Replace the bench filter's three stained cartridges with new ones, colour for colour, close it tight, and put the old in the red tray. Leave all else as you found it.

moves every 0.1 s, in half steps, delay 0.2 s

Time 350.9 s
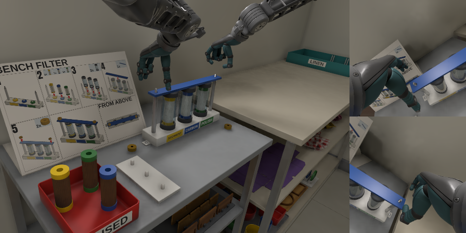C525 R548566504500600500429500571031t516516608i516579609m506543575r490541566e641472514 L490565446500600500571500429096t515512623i524394624m506394625r490460566e478492346

Rt498483504i506512502m501551525
Rt500490499i505503500m502535506
Rt500496499i502501500m501516500
hold
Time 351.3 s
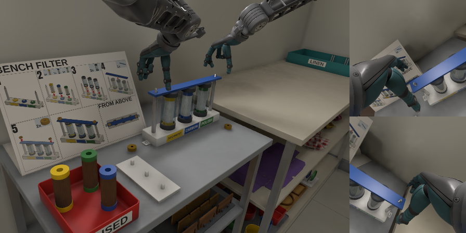C525 R548566504500600500429500571090t516492624i522605624m505590625r490541566e641472514 L490565446500600500571500429096t515512623i524394624m506394625r490460566e478492346

Rt499499500m500503500
hold
hold
R508500487t500511502i500495501m500494500 L494518494500498500500t500493502i500508502m500506500
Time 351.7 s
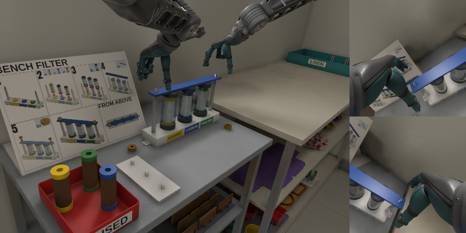C525 R548566504500600500429500571096t515488623i524606624m506606625r490541566e641472514 L490565446500600500571500429096t515512623i524394624m506394625r490460566e478492346

R519500470t500512501i500488501m500488500 L486540486500496500500t500486502i500516502m500512500
R537502444t500514501i500487501m500488500 L475568473500492500500t500486501i500514501m500512500
R550508427t500510500i500489500m500488500 L468588465500490500500i500510499m500512500
R556524419t500511500i500489500m500488500 L463600460500488500500i500509499m500512500
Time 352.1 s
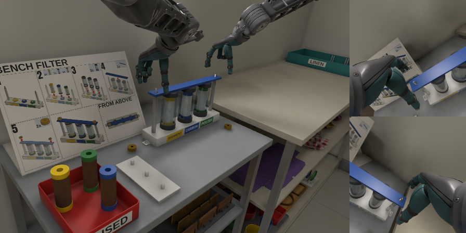C525 R550566502500600500429500571088t515497625i523599626m506600625r490541566e642472513 L489569445500600500572500430089t515506625i524403626m506400625r490460566e478492346

R549542423t500511500i500490500m500488500 L463604460500486500500i500511500m500512500e510510511
R537566444t500505500i500494500m500493500e499530462 L463602460500486500500t500498498i500506500m500510500
R525586463t500504500i500499500m500498500e487540462 L463598462500488500500t500492499i500505500m500505500
R512600481i500496500m500496500e477546464 L470578470500490500500t500489500m500503500
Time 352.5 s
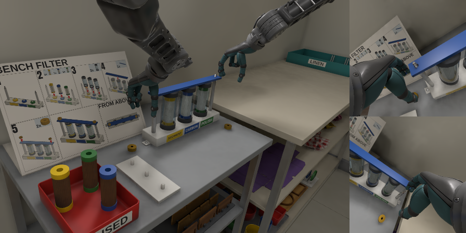C525 R560570487500600500429500571058t515510625i523584626m506584625r490541566e646473506 L482588438500600500577500437063t515496625i524418625m506416625r490460566e481493346

R504604492t500503500e468548463 L480554480500492500500t500498500m500502500
R498602501i500499500m500499500e462548465 L488528491t500495500i499504500m500505499r500500499
R499598503t500508499i500496499m500496499r500500499 Lt500499500i500501500m500501500r500500501
R502578499500498500500t500502500i500498500m500498500r501500500 Lt500492499i500503499m500502499r500500499
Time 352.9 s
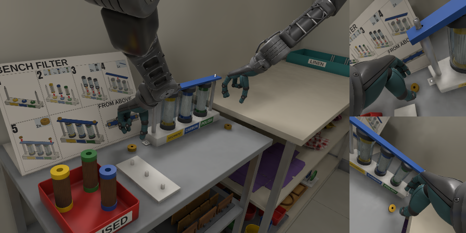C525 R563589481500600500429500571049t515514625i523579626m506579625r490541566e642482499 L476605432500600500582500442050t515487624i524422625m506422626r490460566e483496350

R500552500t500506499i500495499m500496499r500500499 Lt500498500i500498500m500498500r500500501
R500526500t500497500i500501500m500501500r500500501 L502500499
hold
hold
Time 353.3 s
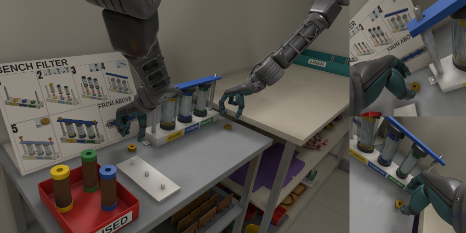C525 R563605481500600500429500570041t515519624i523576625m506576625r490541565e635489493 L475606431500600500582500443043t515483624i524425625m506425625r490460565e484497351

hold
hold
R503520501 L500520500
R503542501t500505500i500496500m500496500 L498542501t500495500i500505500m500504500
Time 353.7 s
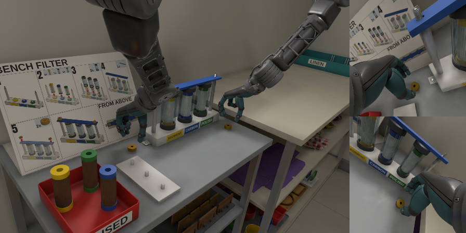C525 R563606482500600500429500570045t515516624i523577625m506577625r490541566e634490492 L475606431500600500582500443046t515484624i523423625m506423625r490460566e484496351

R500552500 L500552500
R498546501t500505500i500495500m500496500 L500548500t500495500i500505500m500504500
R500528500t500501500i500499500m500499500 L500530500t500498500i500501500m500501500
R502512499t500506499i500497500m500497500r500500498 Lt500493499i500503500m500503500r500500498
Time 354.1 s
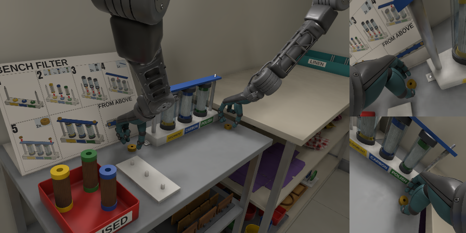C525 R563614482500600500429500570038t515520624i523574625m506573625r490541566e631493490 L475614431500600500582500443038t515480624i523427625m506427625r490460566e486499355

Rt500502500i500499500m500499500r500499500 L500500500t500498500i500501500m500501500r500500499
Rt500506499i500496499m500497499r500500498 Lt500493499i500504499m500504499r500500498
Rt500502500i500496500m500496500r500500501 Lt500497500i500505500m500504500r500500501
Rt500503501 Lt500497500i500504500
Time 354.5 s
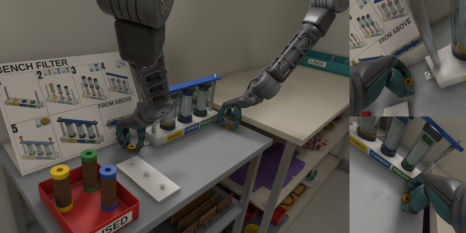C525 R563617481500600500429500570032t515524624i523571625m506571625r490540566e628495488 L475616431500600500582500443031t515475624i523430625m506429625r490460565e487500358

Rt500502501i500497501m500497501 Lt500498501i500503501m500503501
Rt500501500i500499500m500499500 Lt500498500i500501500m501500500
Rt500504498i500498499m500499499r500500499 Lt500492498i500503499m500502499r500500498
Rt501510497i500496498m500496498r500500497 Lt501486496i499506498m500505498r500500497
